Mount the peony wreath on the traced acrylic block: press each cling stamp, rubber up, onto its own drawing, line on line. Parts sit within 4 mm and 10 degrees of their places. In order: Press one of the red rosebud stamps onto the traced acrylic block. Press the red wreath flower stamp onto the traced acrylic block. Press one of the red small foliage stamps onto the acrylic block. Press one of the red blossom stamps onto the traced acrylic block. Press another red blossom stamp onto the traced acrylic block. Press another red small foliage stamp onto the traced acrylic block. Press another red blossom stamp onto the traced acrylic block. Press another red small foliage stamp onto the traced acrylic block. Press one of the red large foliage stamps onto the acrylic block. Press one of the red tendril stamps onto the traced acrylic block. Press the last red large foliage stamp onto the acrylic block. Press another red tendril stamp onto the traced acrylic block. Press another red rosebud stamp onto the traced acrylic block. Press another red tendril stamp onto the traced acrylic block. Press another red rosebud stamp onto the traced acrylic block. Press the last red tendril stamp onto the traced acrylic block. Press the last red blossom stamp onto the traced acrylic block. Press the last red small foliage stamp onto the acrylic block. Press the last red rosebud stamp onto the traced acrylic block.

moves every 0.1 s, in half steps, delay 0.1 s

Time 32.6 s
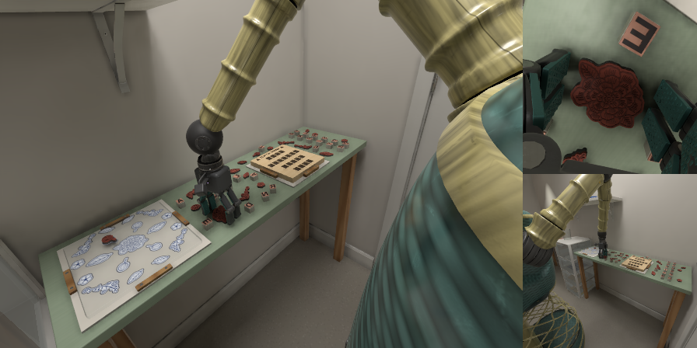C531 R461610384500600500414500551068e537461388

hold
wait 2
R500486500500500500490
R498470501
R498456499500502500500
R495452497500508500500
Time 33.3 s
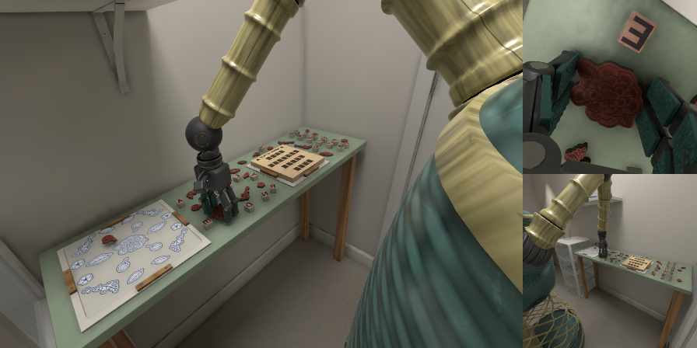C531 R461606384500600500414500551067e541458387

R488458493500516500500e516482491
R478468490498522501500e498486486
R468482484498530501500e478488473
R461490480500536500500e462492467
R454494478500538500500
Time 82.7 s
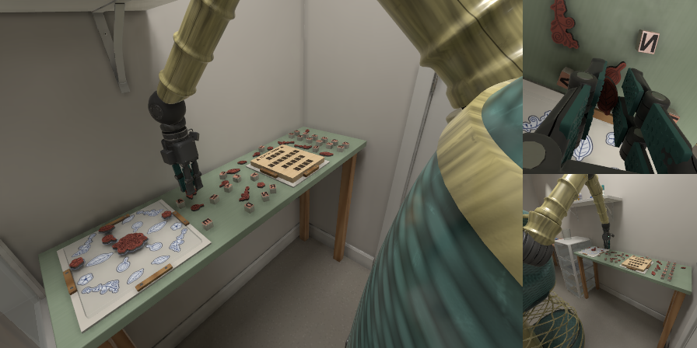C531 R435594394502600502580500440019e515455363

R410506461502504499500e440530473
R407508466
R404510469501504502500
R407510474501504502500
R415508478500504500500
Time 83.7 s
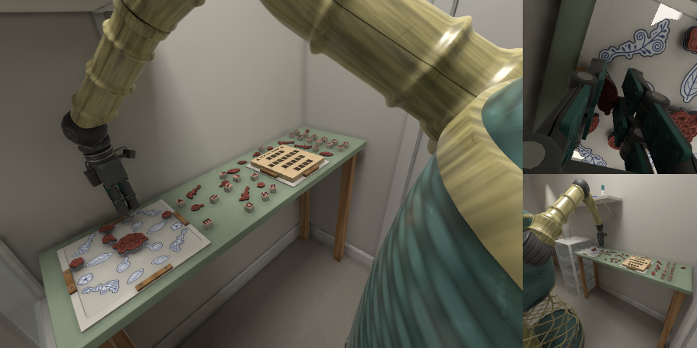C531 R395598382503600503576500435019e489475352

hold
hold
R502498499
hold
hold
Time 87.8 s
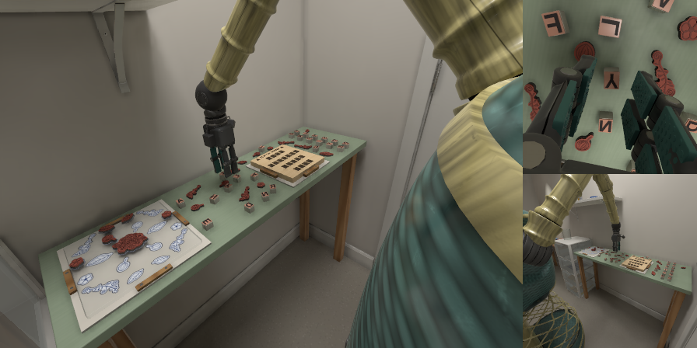C531 R466593423501600501575500434037e540453380

R555502578e545512541
R553504583e541518542
R549504586e539522541
R548504588e537528542
R543504592500500500500
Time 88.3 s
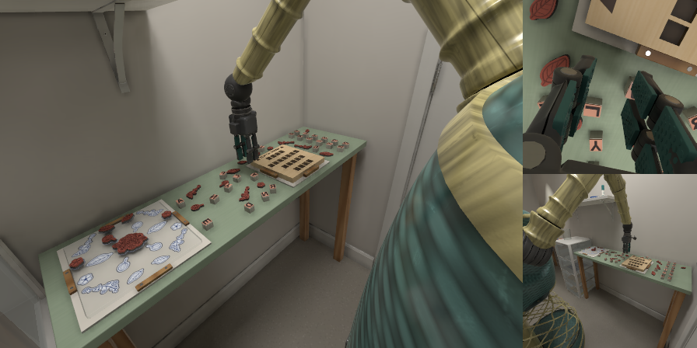C531 R481594446501600501575500434037e552458392

R539506595
R538508597
R534506598e525542545
R534506598
R531508595501500502500
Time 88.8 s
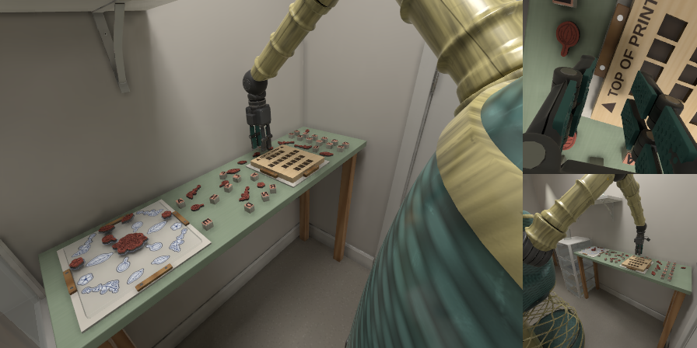C531 R491595473501600500575499434037e560470404

R525508587
R521506573
R514504556e505536524
R509502539
R507500523
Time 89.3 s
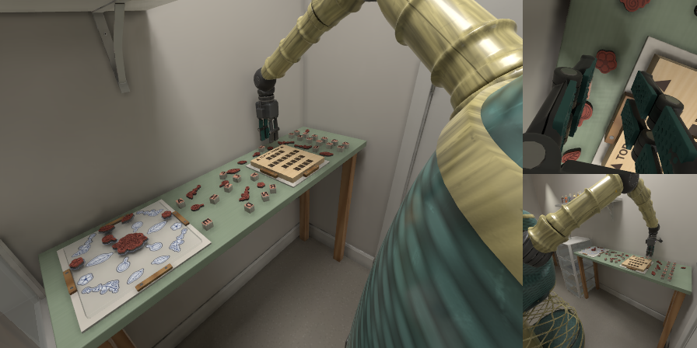C531 R498598493500600500575500434037e562481412

R503498510
R500498500
R499498498500502500500
hold
R499502498
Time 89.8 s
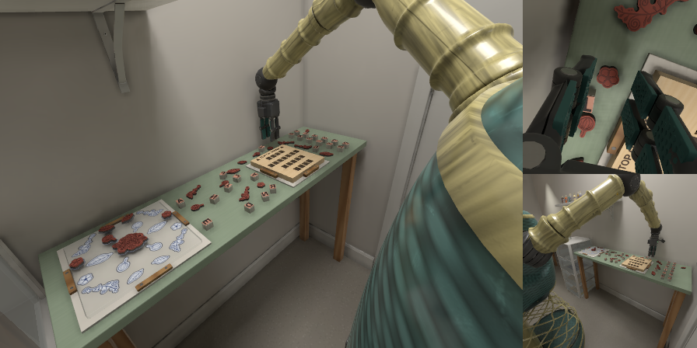C531 R498598495500600500575500434037e562481413

R498514499500502500500
R498530499500506500500
R498540501
R500540500502502499500
R500530500
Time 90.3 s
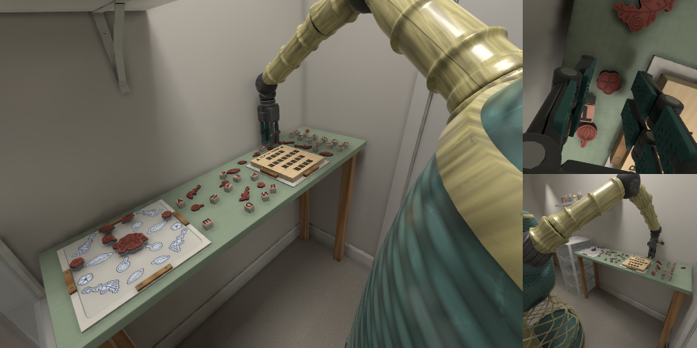C531 R498605496500600500573500432037e559485414

R499522498
R499514498
R499506498
hold
R499498498500500500463
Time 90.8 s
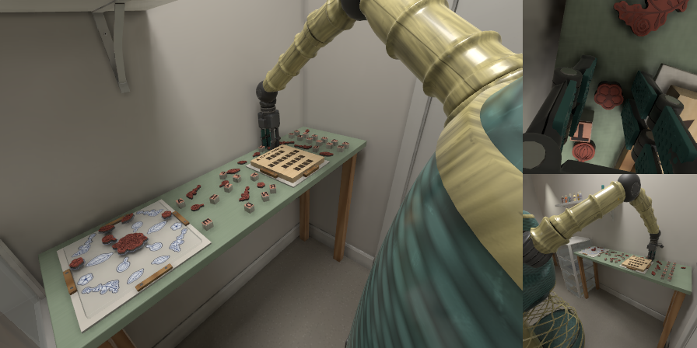C531 R498609496500600500573500431037e558487415

hold
hold
hold
hold
hold
R500486500
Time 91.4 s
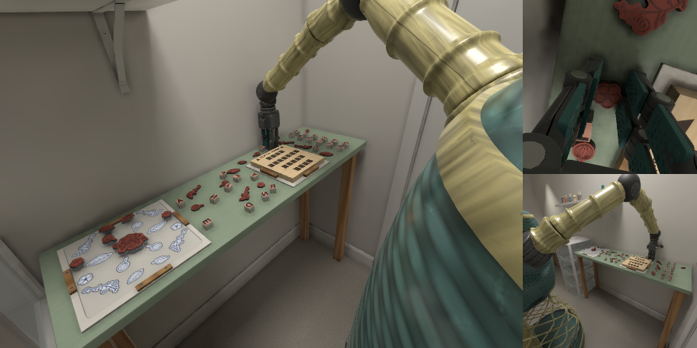C531 R498609496500600500573500431025e558487415

R499470498e512488497
R497456497
R495450491
R487456477500498500500
R478466458500494500500
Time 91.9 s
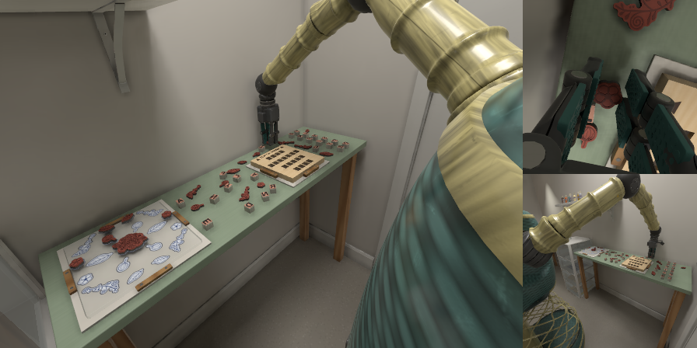C531 R497600494500600501573501432025e560480412

R468478438499492498500
R460486424499492498500e485462471
R455490413500492500500e484460467
R453490407500492500500e479460464
R450490406500492500500e475462461
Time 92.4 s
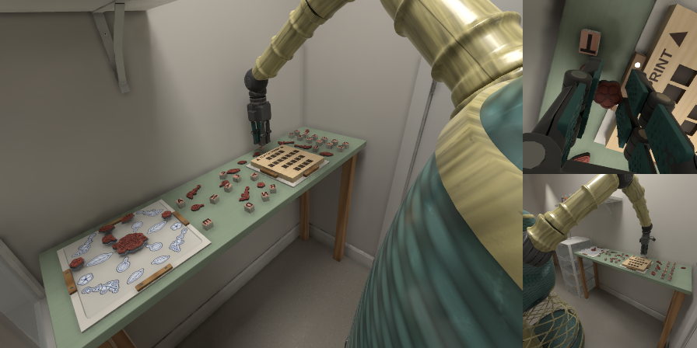C531 R487595475500600501578501437025e556469403

R450490406500494500500e471464463
R450492406499494498500e471468463
R450492406499492498500
R450496406498492501500
R449494406498492501500
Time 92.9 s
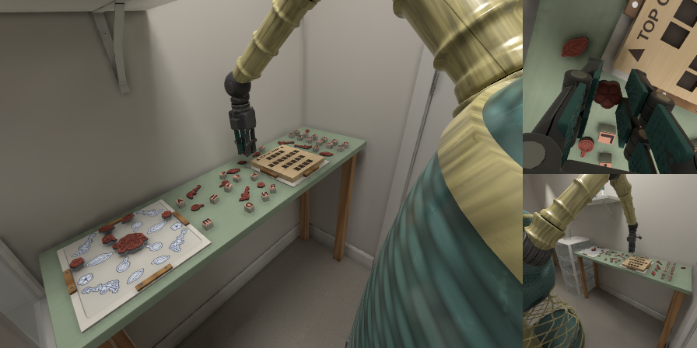C531 R474593449501600502582500443025e547460391

R450498406500492500500e464478460
R450500406500492500500e466480460
R450500404500492500500e463482458
R452500405500492500500e461484457
R450502406500492500500e459486458
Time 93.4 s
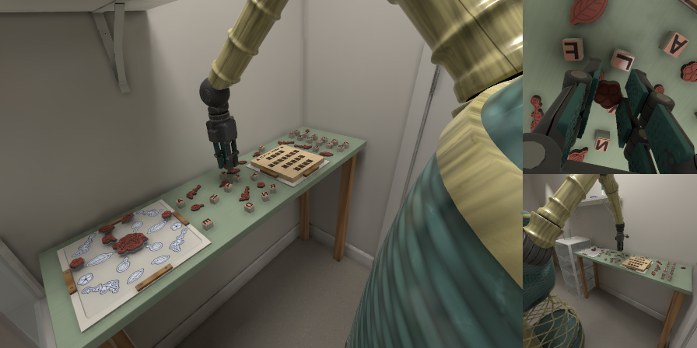C531 R460593423501600503586500449025e535454379

R450506406500492500500e459490458
R450506406500492500500e456492456
R450506406498492501500e456494456
R450506406500492500500e456496456
R451510408500492500500e458500456
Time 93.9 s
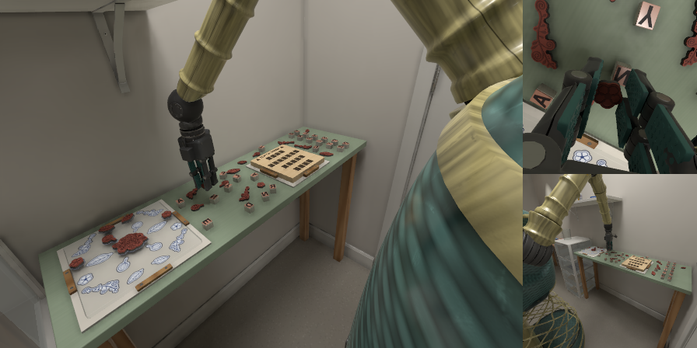C531 R446595398501600503590500456025e523452366

R455510413500492500500e460502455
R459508420500492500500e464502460
R466506433500492500500
R472506446498494501500
R481504464498496501500
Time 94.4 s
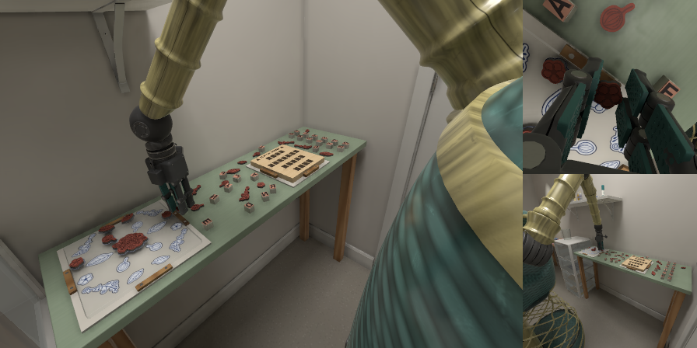C531 R435597376502600504593500463025e513453355

R490502478
R495500491
hold
hold
R500512500500498500500
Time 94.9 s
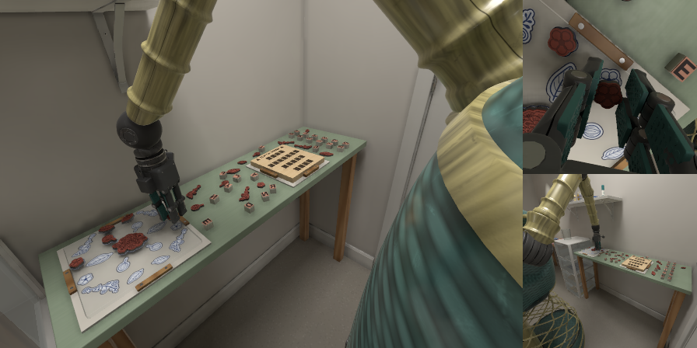C531 R433598372502600504593500464025e512453354

R502526499
R502530499500498500500
R500526500
R500518500
R500514500
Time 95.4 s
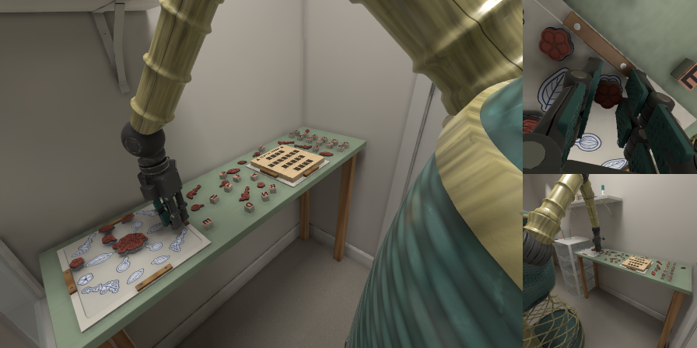C531 R433604372502600503594500465025e508456355

R500512500
R500510500
R500504500
R500500500502500499511
hold
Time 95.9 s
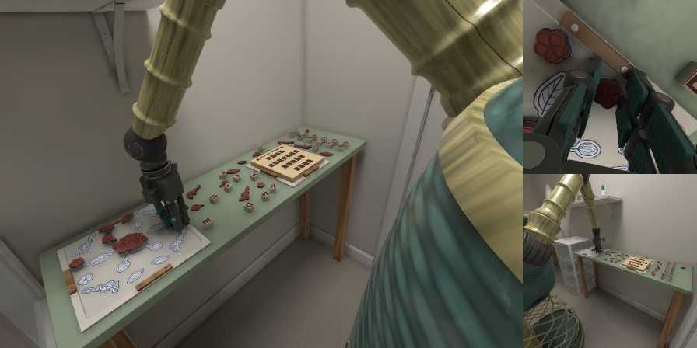C531 R433606372501600503594500465026e507457355

hold
hold
hold
hold
R500486500e510494507
R501472502e521486507
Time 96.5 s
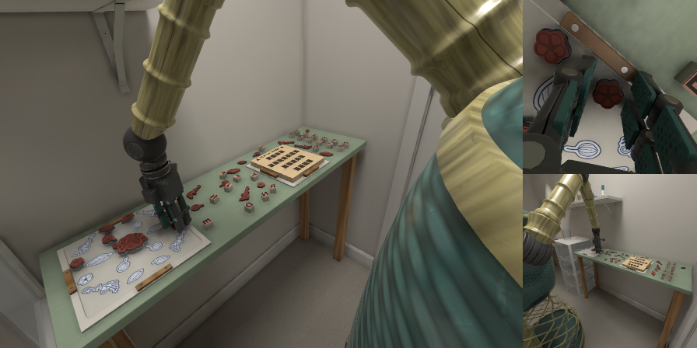C531 R433605372502600504594500465036e508456355

R507462509e526482505
R514462519500500500496e531480508
R525474539
R537490556
R547494570498500501500
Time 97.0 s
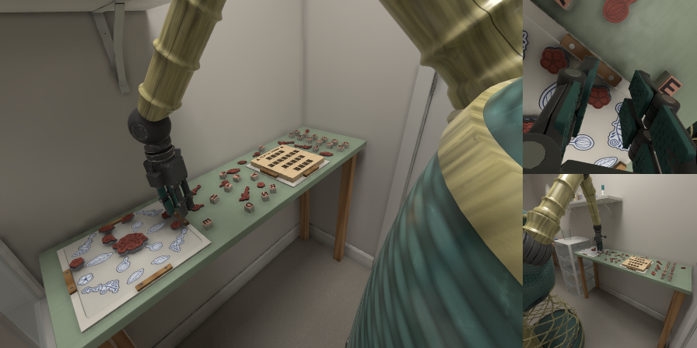C531 R438597380501600504594500465032e517452359

R554492580
R558492587e555500553
R561494589e558502556
R562494593e556504553
R561492591e555504549
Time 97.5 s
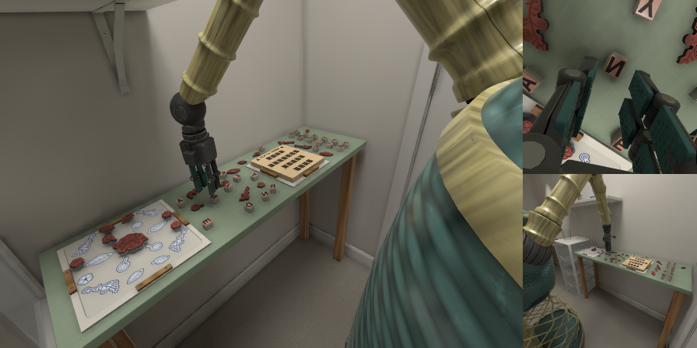C531 R454595404501600503594500465032e532452374

R561492591
R562494593
R562496593500500500500
R561496591e559518548
R561496591e559520546
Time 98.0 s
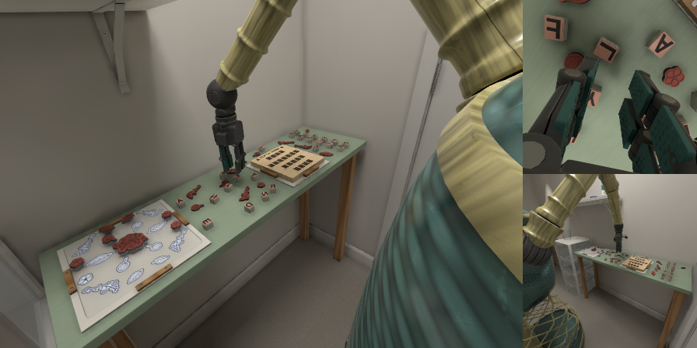C531 R471594429500600502594501465032e548455387

R562496593e553520541
R561496591499502498500e550520538
R559498589e548524538
R559500591500500500500
R561500591
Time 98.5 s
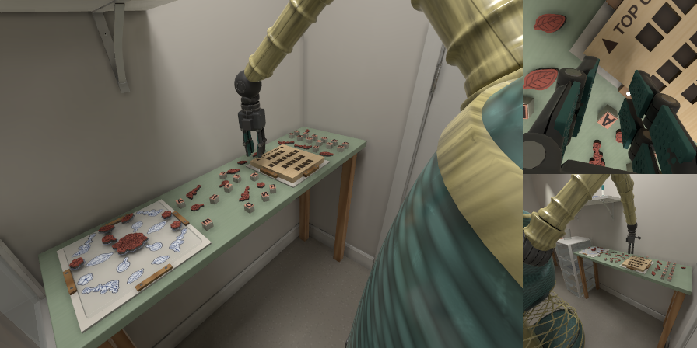C531 R488593455501600501594500465032e563462398

R561500591
R561500591e543532536
R561502591e545536535
R563504590e538538533
R561504591e534540532
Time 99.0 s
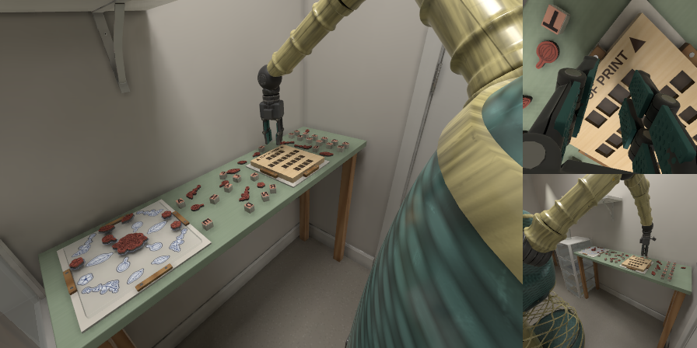C531 R506594480500600501594500465032e576471408

R559502591
R561504591500502500500
R561504589
R561506591e523552531
R561504591
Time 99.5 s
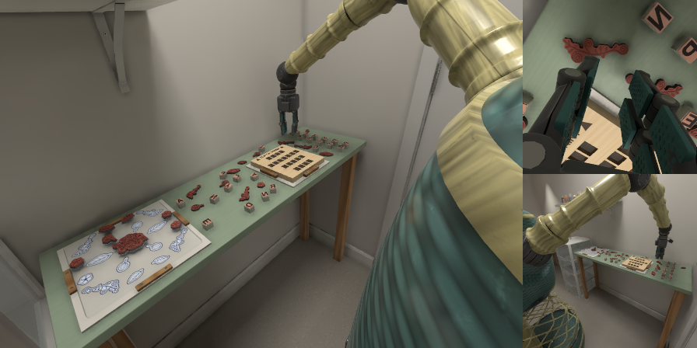C531 R523595505500600500593500464032e583484417

R561506591
R558506587
R555506582500500500500
R551504577e499566527
R543504565
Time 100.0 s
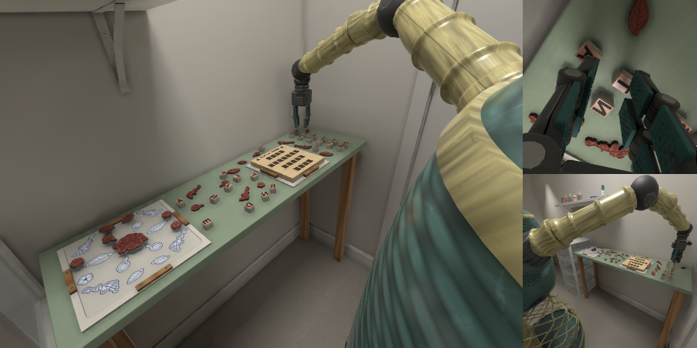C531 R539597529500600499593500464032e584502425

R533504551
R519500532
R511498518
R506496507
R500498500
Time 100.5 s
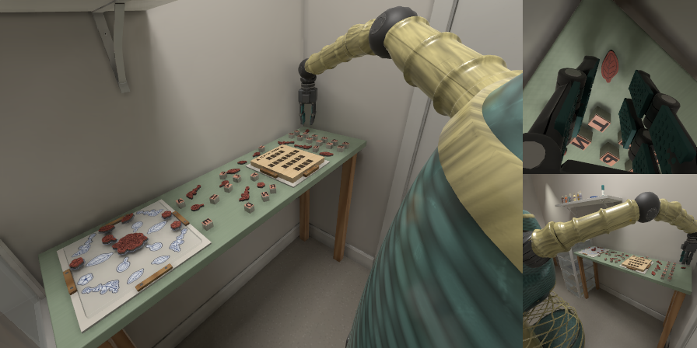C531 R545598538500600500593500464032e582510428

hold
hold
R500514500500502500500
R498530499
R496538499500502500500
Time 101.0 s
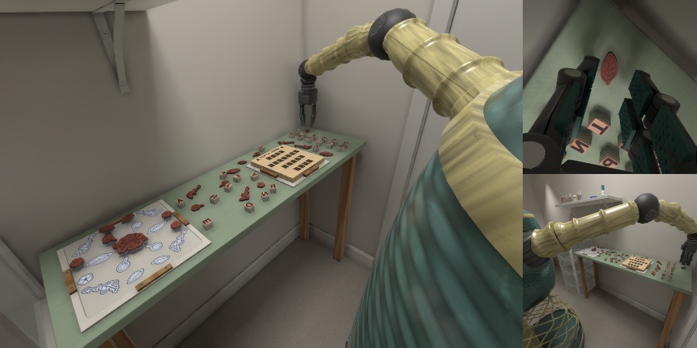C531 R545601538500600500593500463032e581512428

R498538499
R499532498
R499522498
R499512498
R499506498
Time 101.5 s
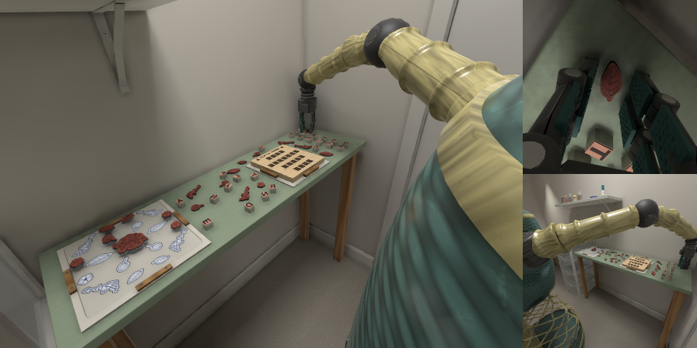C531 R544609538500600500593500462032e580516429

hold
hold
hold
R499498498500500500467
hold
hold
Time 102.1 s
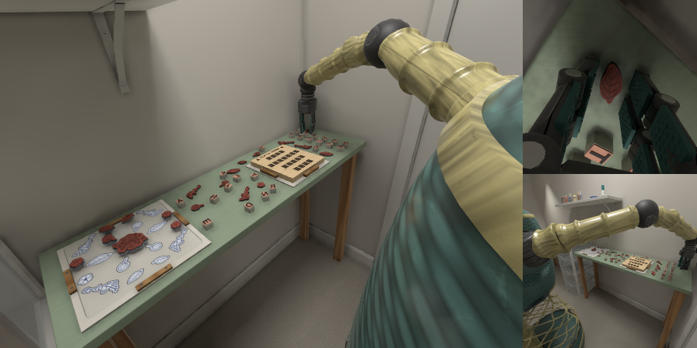C531 R544610538500600500593500462019e580516429

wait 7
R498496499
hold
hold
R499496498
hold
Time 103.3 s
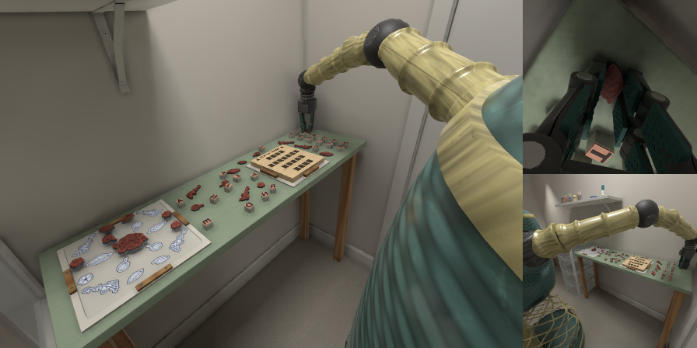C531 R544609538500600500593500462019e580516429

R499496498
R499484498
R499470498
R499456496500498500500
R495452491500494500500
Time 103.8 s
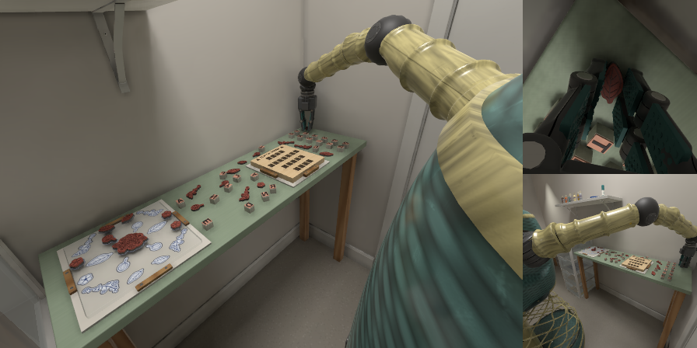C531 R544604538500600500593500463019e581513428

R485456475500486500500
R475466457500478500500e521452488
R464478439500470500500e528446482
R456488425498466501500e525444478
R449492415498466501500e521444478
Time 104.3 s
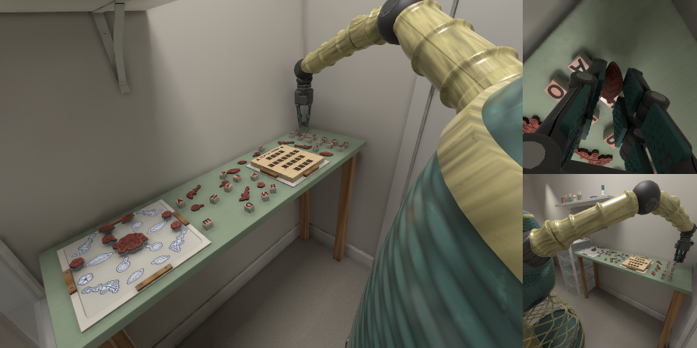C531 R536596525500600500599500485019e586498423

R445492408498464501500e518446476
R444490406498464501500e514452477
R444492406498464501500e510458478
R444494406498464499500e507462479
R445494408498464499500e503466480
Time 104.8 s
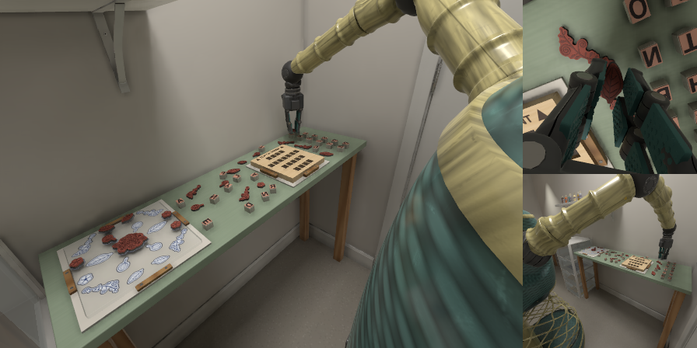C531 R521595500500600500598500519019e590485417

R444492406498466501500e501468481
R444494406498466501500e497472482
R445494408498464501500e494474485
R443494408498464501500e490476486
R442496406498464501500e486478487
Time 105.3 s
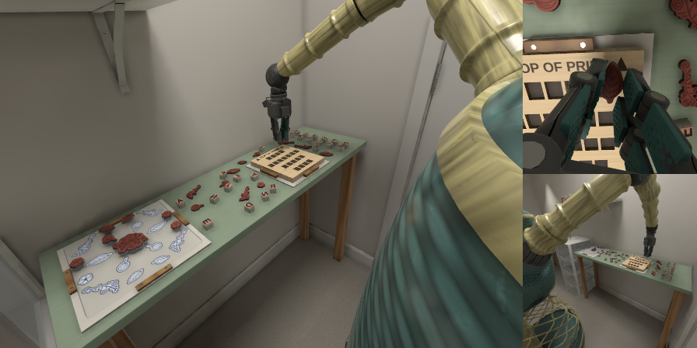C531 R506593474501600500586500551019e588476412

R444496406498464501500e484480486
R445496408498466501500e482482487
R445496408498466501500e478486490
R444498406498464499500e474486489
R444498406498464499500e470488490
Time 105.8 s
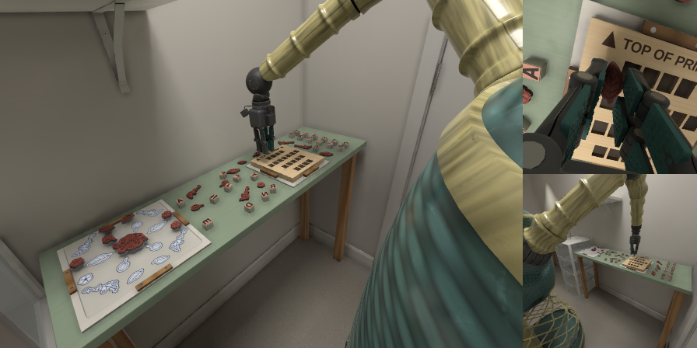C531 R491593449501600499564500577019e582471408

R444500406498464501500e466488491
R445500408498466501500e464488489
R445500408500466500500e461490488
R445500408500464500500e459492489
R444500406498464501500e455492488
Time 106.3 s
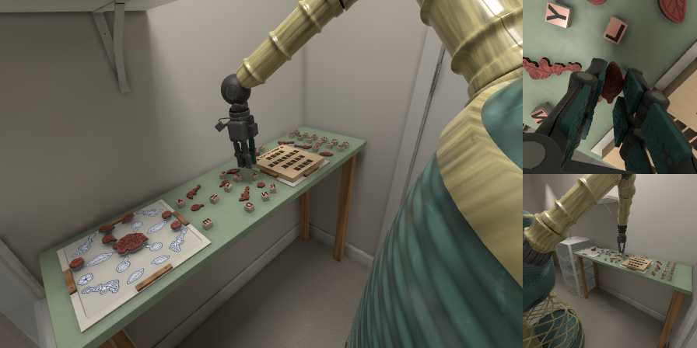C531 R475593423502600500534499594019e571468404

R447502407498464501500e453494488
R447502407498466501500e451498487
R445502408498466501500e446498486
R445502408500464500500e444500485
R445504408500464500500e441502483
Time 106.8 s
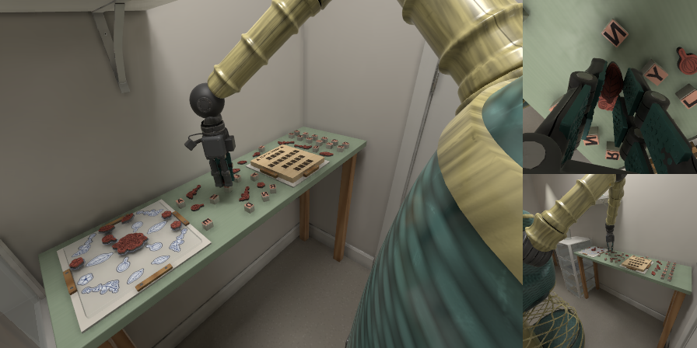C531 R460594398503600501501499600019e555466400

R444504406498464501500e438504480
R445502408498464501500e438504478
R445504408500466500500e436506479
R445504408500466500500e435508477
R445506408498464501500e435510475
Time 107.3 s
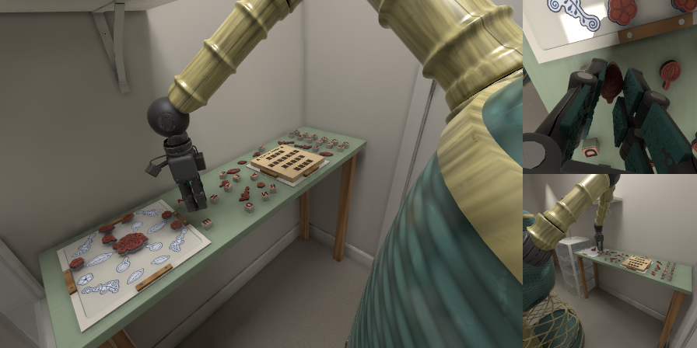C531 R445595372504600502468499595019e537467394

R446506405498464501500e436512472
R446506405500464500500e435514469
R447506407500466500500e435516469
R449504415498466501500e439516469
R453506422498464501500e444518472
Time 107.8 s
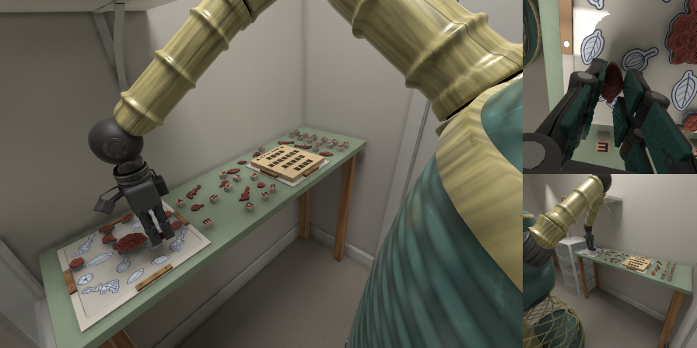C531 R430597347504600503438500578019e518471385

R461506434501466502500e454520478
R469504449501472502500
R479502464498478501500
R488500479498486501500
R495500491500494500500
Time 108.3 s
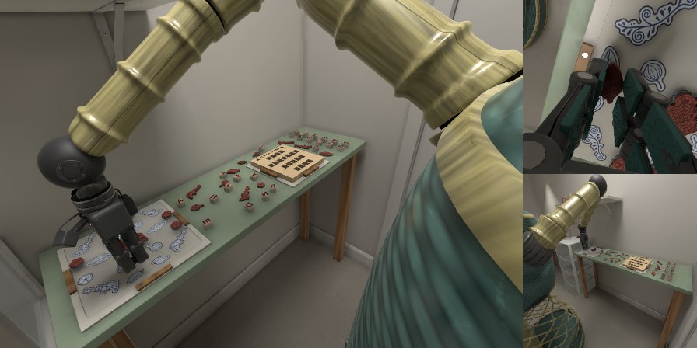C531 R422598334503600503421500561019e509475380

R499500496500498500500
hold
hold
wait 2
R501500502
hold
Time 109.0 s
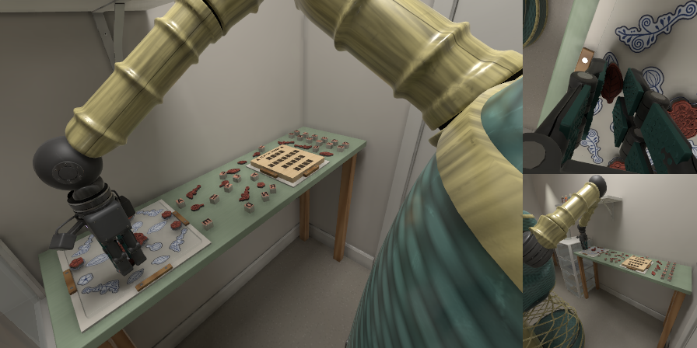C531 R422598334503600503420500560019e509475380

hold
R502500499
hold
R500500500
R500508500500498500500
R503520497500496500500
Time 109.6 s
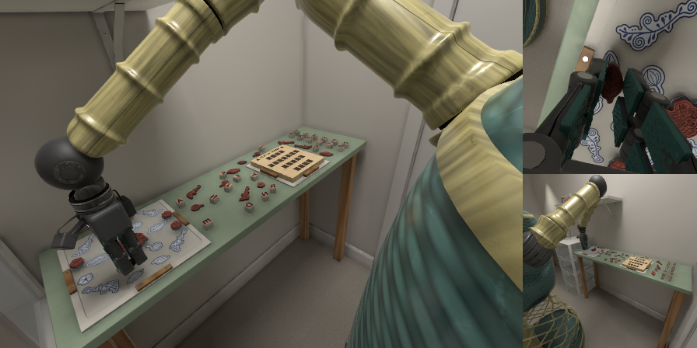C531 R422598334502600503420500560019e509475380

R503528497
R504528499500498500500
R502522499
R500516500
R500512500
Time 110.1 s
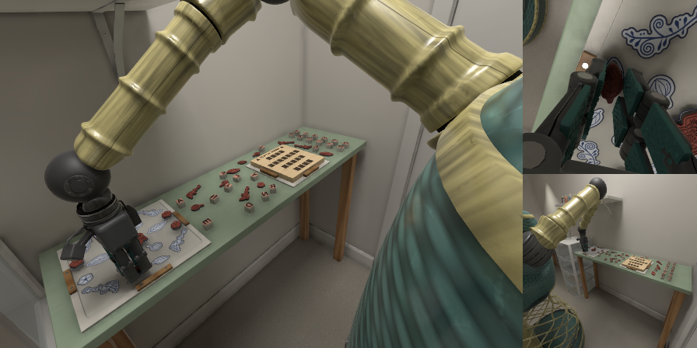C531 R423605334503600503419500558019e507478380

R500512500e495508504
Re497506505
R500502500
R500500500502500499511
hold
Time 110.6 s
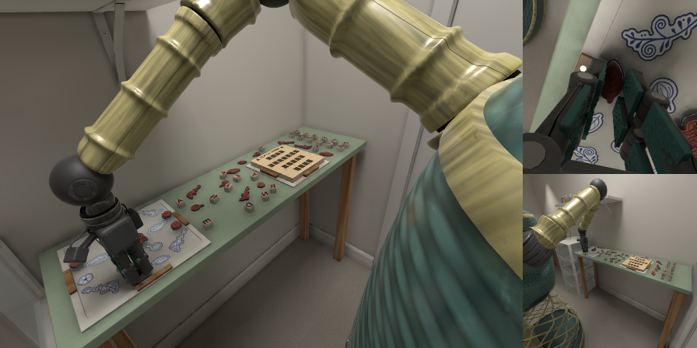C531 R423606334502600503419500558019e506478381

hold
hold
hold
hold
R499486498
R502472499
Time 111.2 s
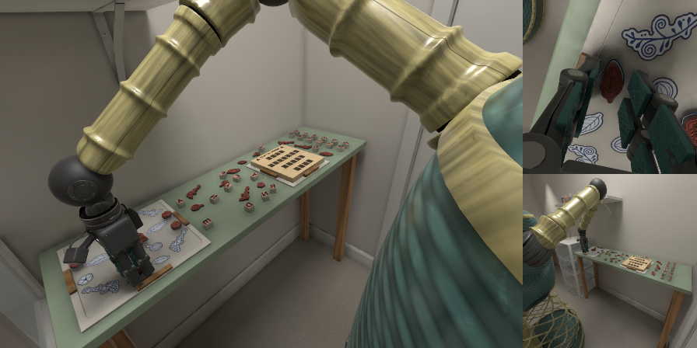C531 R423605334502600504419499558030e507478380

R509462508500504500500
R516462518500508500510e531482514
R530476531499514498500
R544490546499520498500
R554492559500522500500
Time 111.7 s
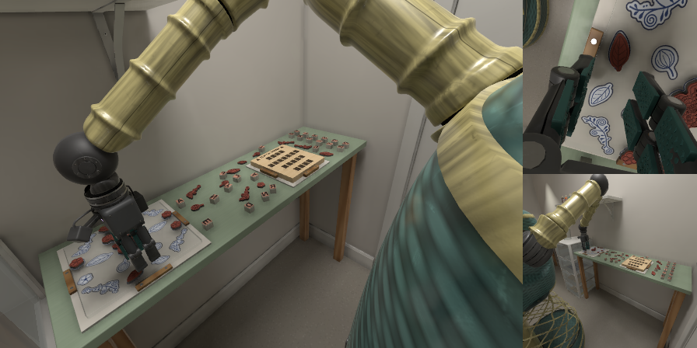C531 R429598341503600503425500567040e516472384

R562492565498522501500e571482538
R568492572498522501500e578486542
R571494575500522500500e579486538
R571492575502520499500e580486533
R571492575500520500500e582488533
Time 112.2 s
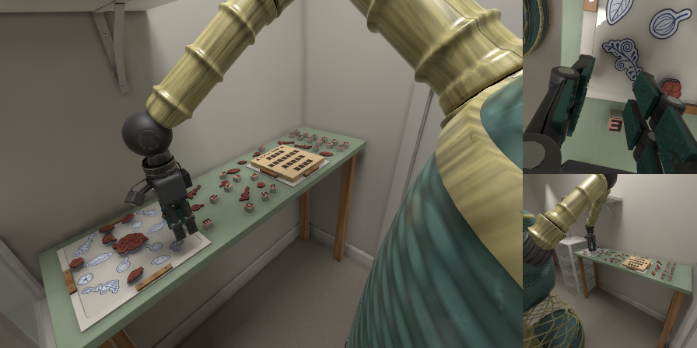C531 R448595360502600502440499580040e538468394

R572494577500522500500e583490530
R572494577499522498500e582494527
R571494575501522498500e584496524
R571494575502522499500
R572496577500520500500
